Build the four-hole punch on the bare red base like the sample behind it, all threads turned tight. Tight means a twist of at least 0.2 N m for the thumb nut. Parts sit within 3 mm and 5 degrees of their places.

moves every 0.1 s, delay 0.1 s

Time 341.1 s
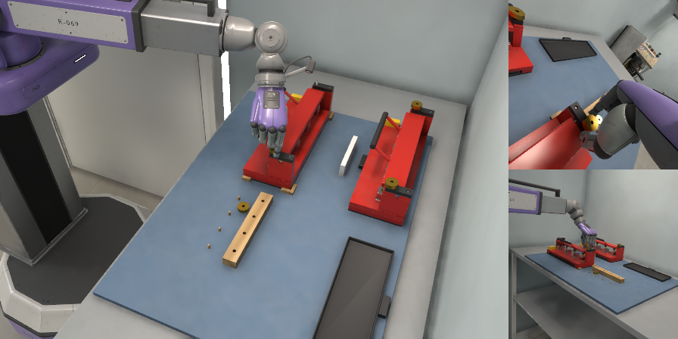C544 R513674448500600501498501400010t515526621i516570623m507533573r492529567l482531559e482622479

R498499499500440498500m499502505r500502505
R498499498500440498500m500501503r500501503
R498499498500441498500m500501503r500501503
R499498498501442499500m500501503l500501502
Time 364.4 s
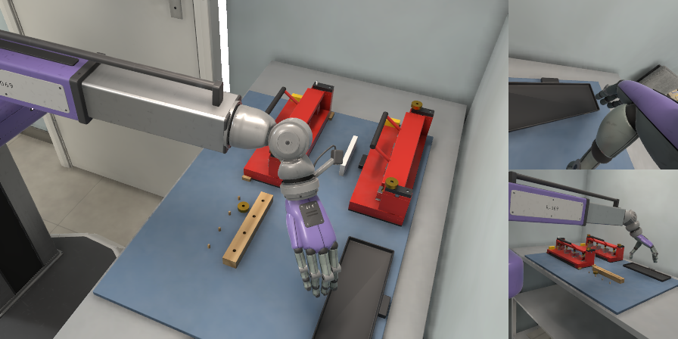C544 R529677375499600501534501406093t515486620i521608617m504609621r488610617l472606596e492626405

R523517479500465498500
R521516479500466499500
R520516481500469499500
R517515484500473498500
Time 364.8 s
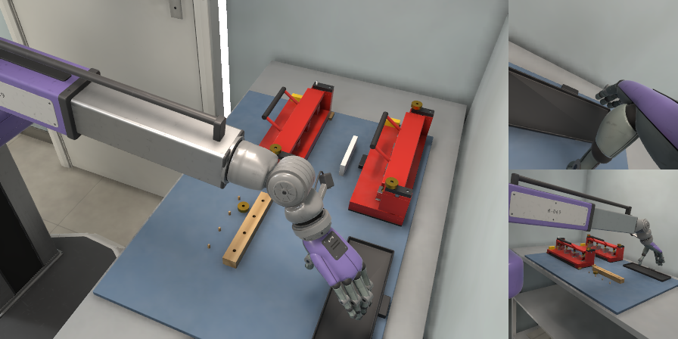C544 R540686366499600500578501438093t515486620i521608617m504609621r488610617l472606596e493632390

R512513489500482498500
R505508494500491499500
R501503498500496500500
hold
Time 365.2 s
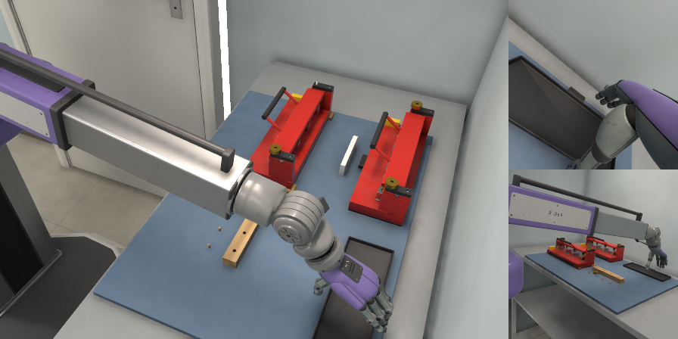C544 R546691362500600500592500461093t515486620i521608617m504609621r488610617l472606596e496637379

hold
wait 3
R500499500
hold
hold
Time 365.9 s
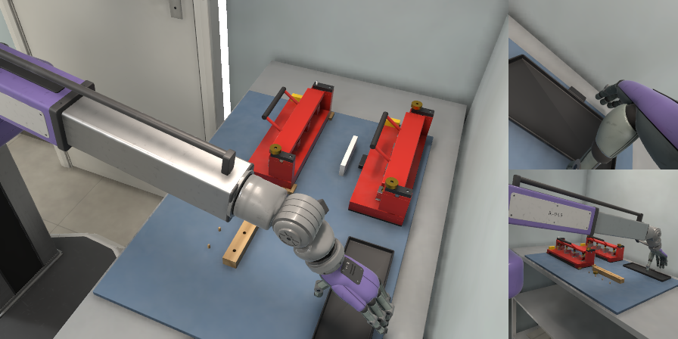C544 R546692361500600500593500463093t515486620i521608617m504609621r488610617l472606596e496638379

hold
R499502501
R500506501
R500512501
R500516501
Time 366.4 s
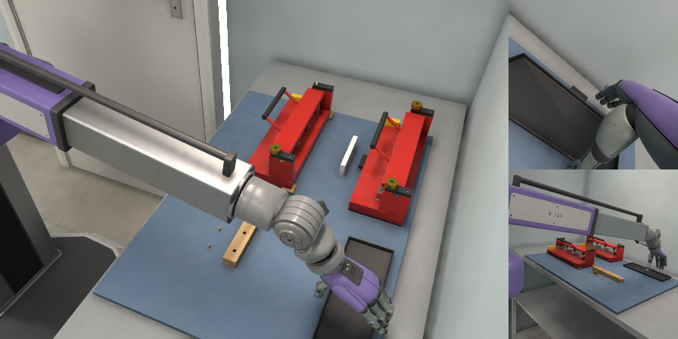C544 R547693362500600500593500463093t515486620i521608617m504609621r488610617l472606596e496639379

R499514500
R499509500
hold
hold
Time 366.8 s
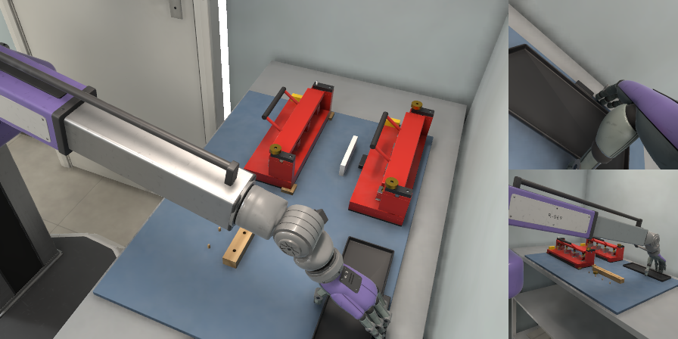C544 R547699362500600500593500463093t515486620i521608617m504609621r488610617l472606596e497644379

hold
R499499500500499499500t500503502i500497502m500496502r500497502l500494504
Rt500505503i500496503m500495502r500495502
Rt500505502i500495502m500495501r500494502l500495503
Rt500504501i500495502m500495500r500495501l500497502
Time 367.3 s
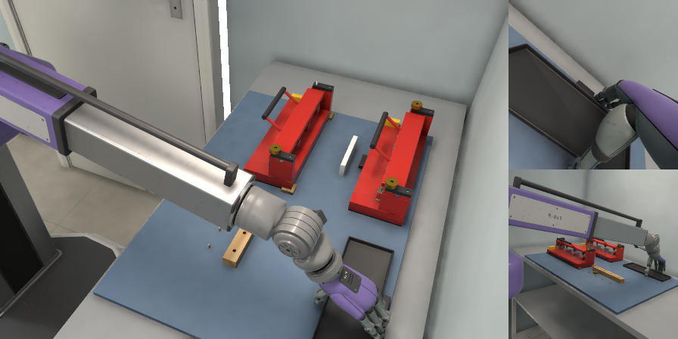C544 R547699362501600500593499463093t515488621i521606618m504606623r488607619l472601599e496644379

Rt500503500m500495500r500495500l500497502
Rt500498499i500502499m500494500r500495500
Rt500499500i500501500m500499501r500496500l500498501
Rt500508502i500498501m500498501
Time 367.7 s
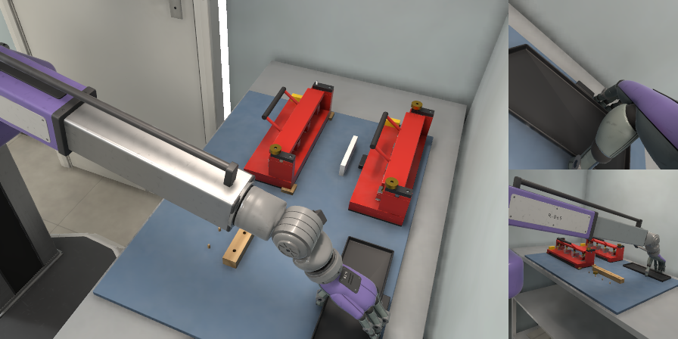C544 R547699362501600500593499463093t515489621i521603619m504600623r488600619l472597601e496644379

Rt500518503i500493502m500498500
Rt500522503i500490503m500494501r500497501
Ri500492502m500493500r500495501
R499499499500499500500t500521502i500491502m500491500l500499500
Rm500492500r500496501
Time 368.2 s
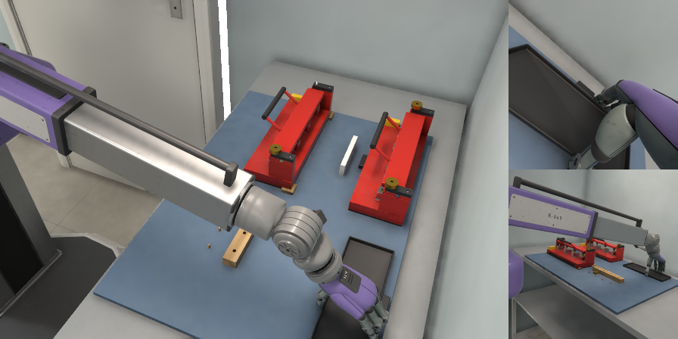C544 R547699362501600500593500463093t516492622i521601620m504600623r488599619l472596601e496644379

R499499500500500500500t499521502
hold
hold
R497495500500499500500
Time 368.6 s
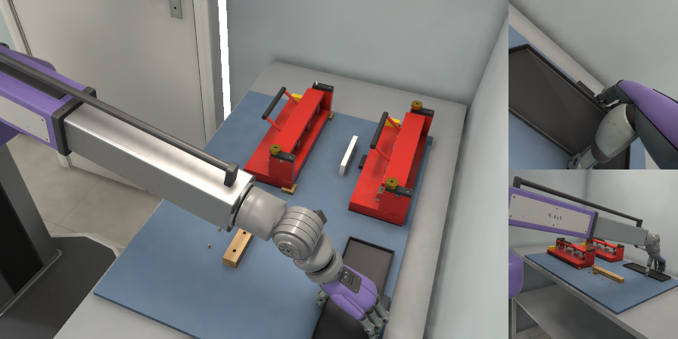C544 R547699362500600500593500464093t516492622i521600620m504599623r487599620l472595601e497644379

R494490501500498500500
R485481502500494500500
R476474503500490500500
R466471504500486500500
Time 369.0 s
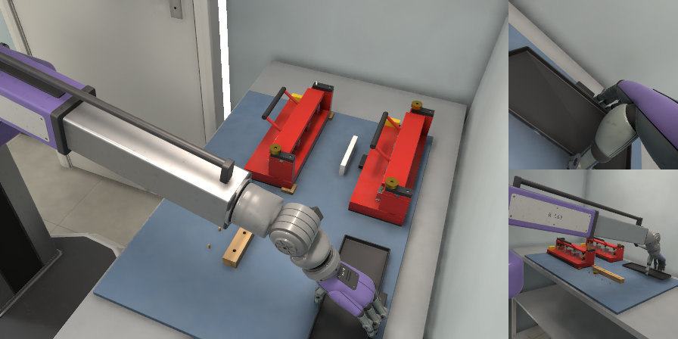C544 R544696362500600500595500468093t516492622i521600620m504599623r487599620l472595601e494641378

R460474505500484500500
R457481506501482499500t498520502
R456489506501481500500
R456495507501481500500
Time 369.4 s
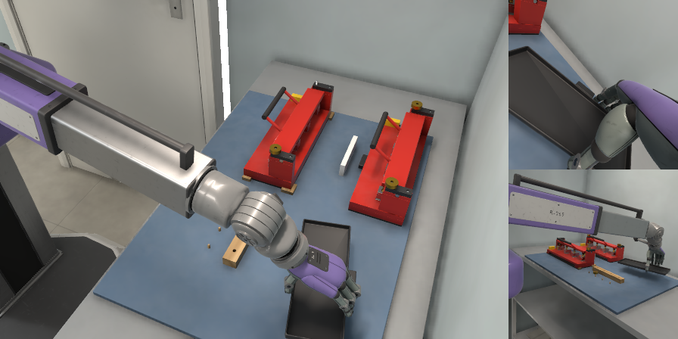C544 R529686364501600500599499489093t516492622i521600620m504599623r487599620l472595601e479633376

R455498507500481500500
R454499507500481500500
R454500506501481501500
R455500506501481501500
